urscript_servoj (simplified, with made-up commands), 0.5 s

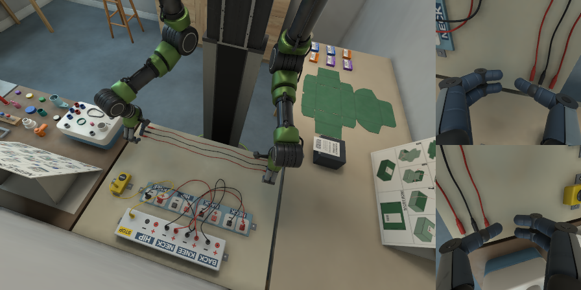R joints 25 -19 99 -5 -109 -23, 281 -300 57, 21 8 -97, 98 -9 20, 17, tips 0 -18 130, 12 17 131, -12 16 131. L joints 12 -19 101 -5 -112 -12, 291 268 67, 17 -1 -99, -99 -1 -16, 18, tips 0 18 130, 12 -17 131, -12 -17 131. Torso joints 808. Base. Camera 664 124 810, -52 -10 -85, -28 96 6
right: servoj([0.4374, -0.3274, 1.7326, -0.0944, -1.9010, -0.4010])
right: rq_move(221)
right: set_thumb([0.000, -0.018, 0.130])
right: set_index([0.012, 0.017, 0.131])
right: set_middle([-0.012, 0.016, 0.131])
left: servoj([0.2027, -0.3293, 1.7637, -0.0950, -1.9584, -0.2043])
left: rq_move(219)
left: set_thumb([0.000, 0.018, 0.130])
left: set_index([0.012, -0.017, 0.131])
left: set_middle([-0.012, -0.017, 0.131])
set_torso([0.808])
set_base([0.000, 0.000, 0.0000])

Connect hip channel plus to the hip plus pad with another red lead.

right: servoj([0.3993, -0.2770, 1.5734, -0.2578, -1.9452, -0.3937])
right: set_middle([-0.012, 0.017, 0.131])
left: servoj([0.2191, -0.2992, 1.5837, -0.1681, -1.9619, -0.2490])
left: rq_move(220)
left: set_thumb([0.000, 0.018, 0.129])
set_base([0.000, 0.000, 0.0001])
